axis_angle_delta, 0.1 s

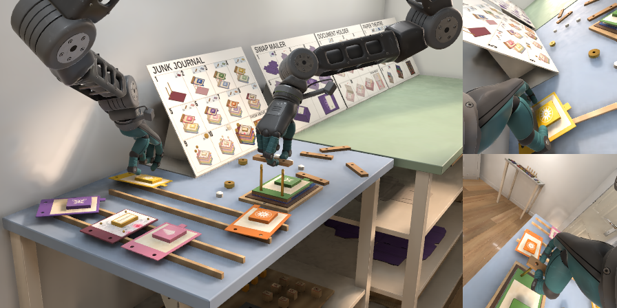R 119 -12 91, 0 0 -100, -28 96 0, 7, tips 18 31 107, 18 62 108, 6 45 63, -10 43 55. L 405 148 26, -5 15 -99, -43 89 16, 33, tips 15 -14 109, 16 -80 109, 6 -44 74, -10 -40 66. Base. Camera -704 787 496, 74 -60 -32, -63 -78 0

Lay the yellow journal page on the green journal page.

right position: 0.1 0.1 -0.7; gripper: 0.0; thumb: 0.0 0.2 -0.2; index: 0.1 -0.5 -0.2; ring: 0.0 -0.1 0.1
left position: 0.0 0.0 0.0; gripper: 3.3; thumb: 0.0 0.0 0.0; middle: 0.0 0.0 0.0; ring: 0.0 0.0 0.0
base: 0.0 0.0 0.0
